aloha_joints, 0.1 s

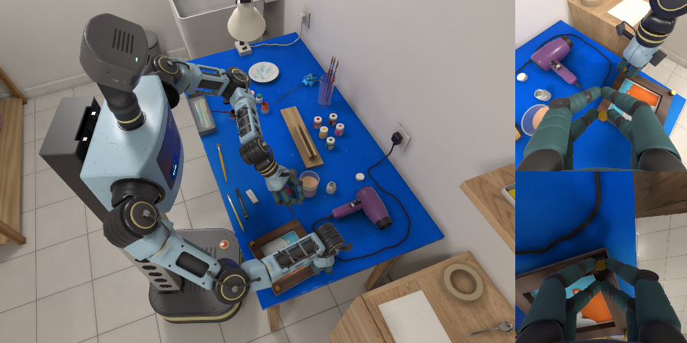R joints 42 21 -51 63 46 -84 110, 529 -181 38, -3 3 -100, 15 -99 -3, 10, tips 19 -14 131, 19 13 131, -19 6 130, -19 -6 130. L joints 51 31 -81 118 22 -68 146, 461 -20 190, 57 -35 -74, -53 -85 0, 0, tips 18 6 131, 19 -7 131, -19 -12 131, -19 16 131. Torso joints 760. Base. Camera 374 -581 1185, -3 56 -83, 100 -2 -5
[0.897, 0.549, -1.406, 2.054, 0.383, -1.195, 2.541, 0.00, 0.018, 0.006, 0.131, 0.019, -0.007, 0.131, -0.019, -0.012, 0.131, -0.019, 0.016, 0.131, 0.739, 0.367, -0.885, 1.099, 0.801, -1.460, 1.919, 0.09, 0.019, -0.014, 0.131, 0.019, 0.013, 0.131, -0.019, 0.006, 0.130, -0.019, -0.006, 0.130, 0.760, 0.000, 0.000, 0.000]

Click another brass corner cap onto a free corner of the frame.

[0.897, 0.549, -1.406, 2.054, 0.383, -1.195, 2.541, 0.00, 0.018, 0.005, 0.130, 0.019, -0.004, 0.129, -0.019, -0.007, 0.129, -0.019, 0.011, 0.129, 0.738, 0.367, -0.885, 1.097, 0.801, -1.459, 1.918, 0.00, 0.019, -0.005, 0.128, 0.019, -0.001, 0.126, -0.019, -0.005, 0.125, -0.019, 0.004, 0.124, 0.760, 0.000, 0.000, 0.000]
